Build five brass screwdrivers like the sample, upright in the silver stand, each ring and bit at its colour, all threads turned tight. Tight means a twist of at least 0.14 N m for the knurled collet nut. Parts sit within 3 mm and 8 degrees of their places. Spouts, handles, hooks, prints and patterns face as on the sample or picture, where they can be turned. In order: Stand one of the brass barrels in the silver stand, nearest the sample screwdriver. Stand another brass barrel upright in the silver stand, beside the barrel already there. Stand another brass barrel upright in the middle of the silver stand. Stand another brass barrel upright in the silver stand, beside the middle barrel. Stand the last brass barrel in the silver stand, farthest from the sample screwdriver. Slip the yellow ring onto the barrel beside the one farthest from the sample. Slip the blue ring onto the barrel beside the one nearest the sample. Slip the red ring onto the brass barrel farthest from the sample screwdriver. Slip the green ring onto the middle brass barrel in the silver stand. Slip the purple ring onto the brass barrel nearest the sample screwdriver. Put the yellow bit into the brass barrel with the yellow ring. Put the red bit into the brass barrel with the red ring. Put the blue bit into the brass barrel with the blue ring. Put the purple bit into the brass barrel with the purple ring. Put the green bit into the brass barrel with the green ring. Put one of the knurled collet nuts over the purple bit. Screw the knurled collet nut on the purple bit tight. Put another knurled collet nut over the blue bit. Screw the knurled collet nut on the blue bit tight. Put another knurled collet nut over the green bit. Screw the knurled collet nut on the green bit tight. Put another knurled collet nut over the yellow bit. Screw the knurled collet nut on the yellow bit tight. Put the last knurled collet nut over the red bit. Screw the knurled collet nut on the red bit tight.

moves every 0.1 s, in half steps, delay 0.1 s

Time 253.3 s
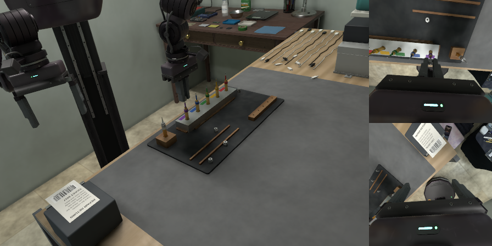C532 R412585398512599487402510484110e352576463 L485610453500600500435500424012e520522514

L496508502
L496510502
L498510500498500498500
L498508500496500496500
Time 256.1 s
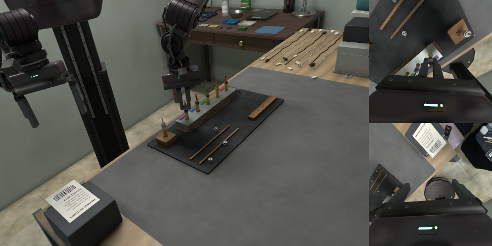C532 R412585398512599487402510484110e352576463 L484618453500600500400500504012e519524513

L498500502500606500500
L498500502500606500500
L498500502500604498500
L498500502500604498500e503492492
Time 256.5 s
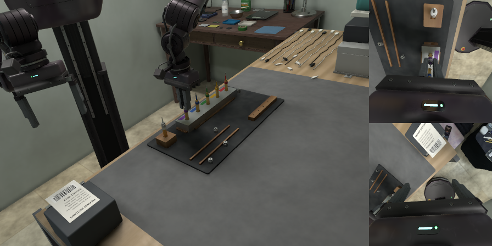C532 R412585398512599487402510484110e352576463 L484618453500600500434500575012e519523513

L498500502500602500500
L500500502502586500500
L498500502500566498510
L498500502500540498500
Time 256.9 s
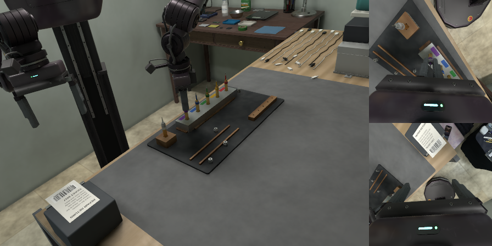C532 R412585398512599487402510484110e352576463 L484618453500600500497500600012e520522512

L498500502500520500500
hold
hold
hold
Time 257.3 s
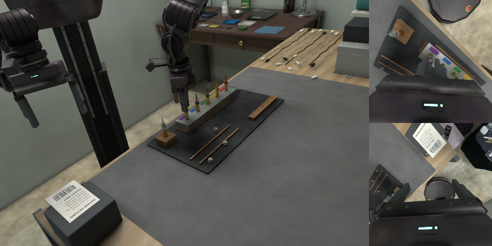C532 R412585398512599487402510484110e352576463 L484618453500600500511500599022e520522512

L498498500
hold
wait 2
L498498502500466500500
L498498502500428500500
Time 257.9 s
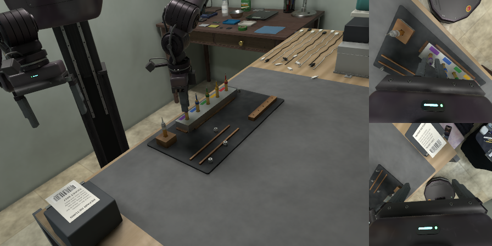C532 R412585398512599487402510484110e352576463 L484618453500600500508500600022e520522512

L498498502500408500500
L498498500500398500500
L498500502500392500500
L498498502500392498500
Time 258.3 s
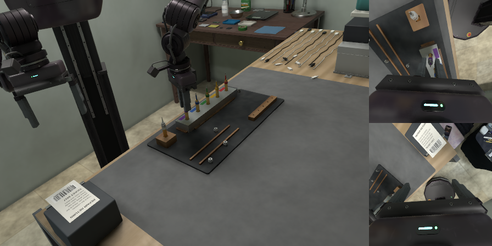C532 R412585398512599487402510484110e352576463 L484618453500600500448500586022e519523512

L498498502500392500500
L496498500498392500500
L498500502500392500500
L498498502500392500500e500500496
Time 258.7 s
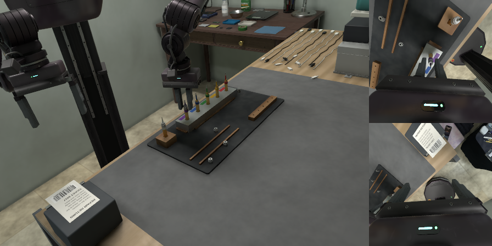C532 R412585398512599487402510484110e352576463 L484618453500600500402500519022e519524513

L498498502500392500500
L498498500500392500500
L498498502500392500500
L498498502500392498500
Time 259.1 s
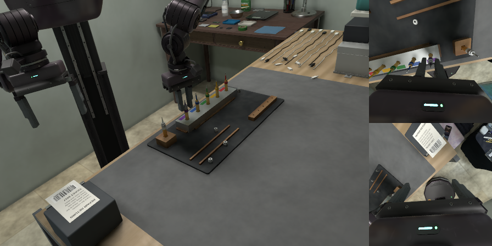C532 R412585398512599487402510484110e352576463 L484618453500600500419500441022e519524513

L498498502500392498500
L498498500500392500500
L496500502500392500500
L496500502500392500500
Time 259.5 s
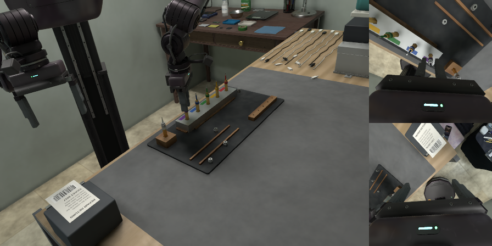C532 R412585398512599487402510484110e352576463 L485618453500600500489500401022e518526514

L498498502500392500500
L498498500500392500500
L498498502500392500500e500500498
L498498502498392500500
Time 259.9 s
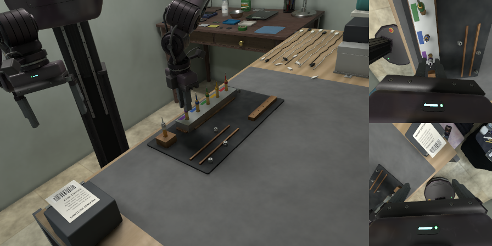C532 R412585398512599487402510484110e352576463 L484618453500600500566500425022e518527514

L498498500498392500500
L498498502500392500500
L498498502500392500500
L498498502500394500489
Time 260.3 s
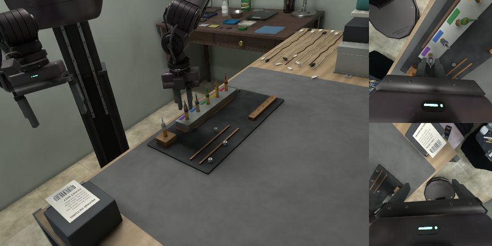C532 R412585398512599487402510484110e352576463 L485618453500600500600500497022e518528515

L498498500500414500500
L498496500500440500500
L498498502500468500500
L498500502500490500497
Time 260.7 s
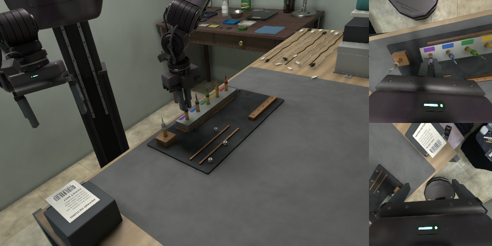C532 R412585398512599487402510484110e352576463 L485618453500600500581500558012e517529515

L498500502500498500500
hold
hold
L498500502500532500500
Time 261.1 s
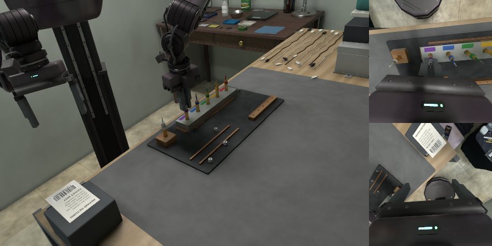C532 R412585398512599487402510484110e352576463 L485618453500600500578500562012e517529516

L498500502500564500500
L498500500500586500500
L498500500500602498500
L498500502500608498500
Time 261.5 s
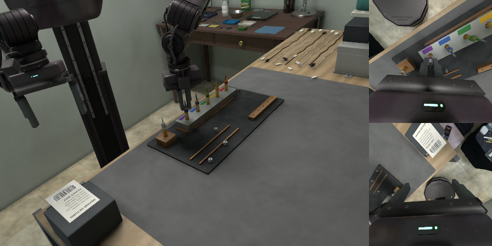C532 R412585398512599487402510484110e352576463 L485618453500600500599500516012e518529515

L498500502500608500500
L498500502500606500500e503490492
L498500502500608500500
L498500502500608498500
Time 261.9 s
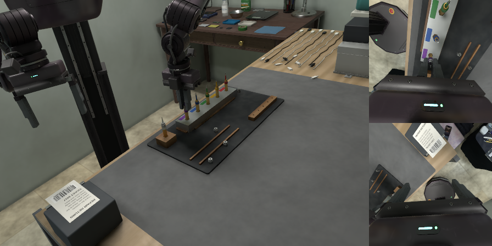C532 R412585398512599487402510484110e352576463 L484618453500600500578500438012e518527515

L498500502500608498500
L498500502500608500500
L498500502500608500500
L498498502500608498500
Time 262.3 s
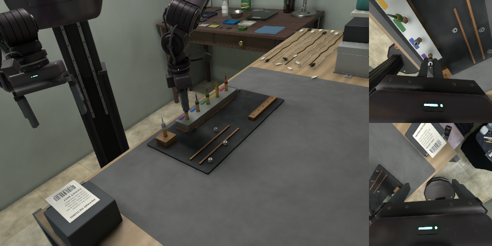C532 R412585398512599487402510484110e352576463 L484618453500600500508500400012e518526514

L498498500500608498500
L498498500500608500500
L498498500500608500500
L498498502500608500500
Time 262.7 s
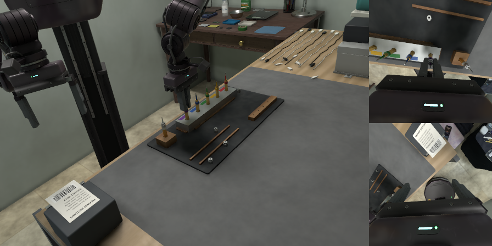C532 R412585398512599487402510484110e352576463 L484618453500600500432500427012e519525514

L498498502500608500500
L498498500500608500500
L498498500500608498500e503494492
L498498502500608498500
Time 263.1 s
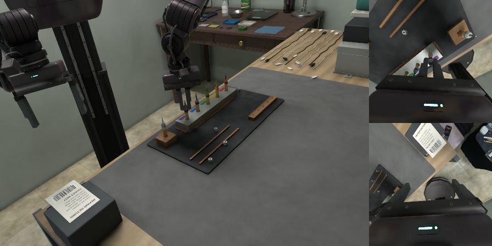C532 R412585398512599487402510484110e352576463 L484618453500600500400500501012e519524513

L498498500500608500500
L498498500500608500500
L498498500500606500500
L498498502500608500500
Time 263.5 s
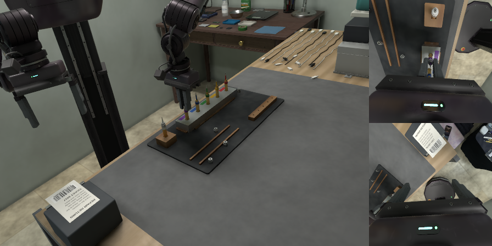C532 R412585398512599487402510484110e352576463 L484619453500600500433500574012e519523512

L498498502500606500500
L498498502500590500500
L498498502500568500500
L498498502500538500500
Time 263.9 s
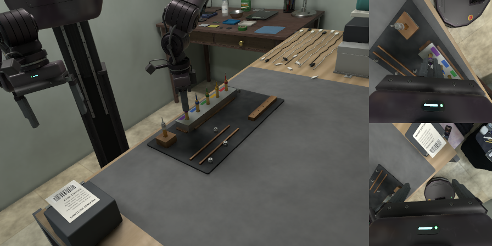C532 R412585398512599487402510484110e352576463 L484619453500600500499500600012e519522512

hold
hold
L498496502500498500509
L498496502500494500500
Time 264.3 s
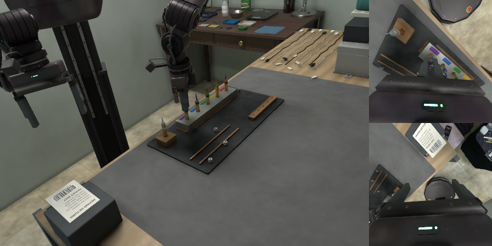C532 R412585398512599487402510484110e352576463 L485619453500600500509500600012e519522512

L498496502500466500500
L498498502500432500500e500498494
L498498502500410500500
L498498500500398500500
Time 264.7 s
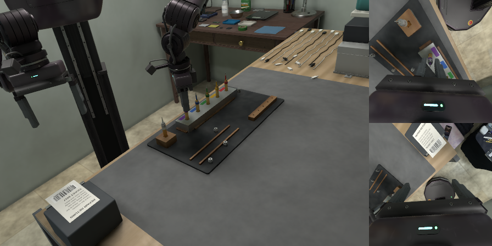C532 R412585398512599487402510484110e352576463 L485618453500600500474500597021e520522512

L498498502500392500500
L498498500500392498500
L498500502500392500500
L496498500500390500500
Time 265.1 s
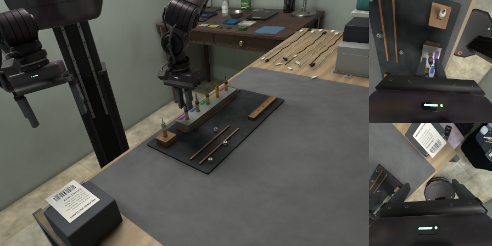C532 R412585398512599487402510484110e352576463 L485618453500600500412500547021e519523512

L498498502500390500500
L498498500500392500500
L498498502500394500500
L498498502500392498500
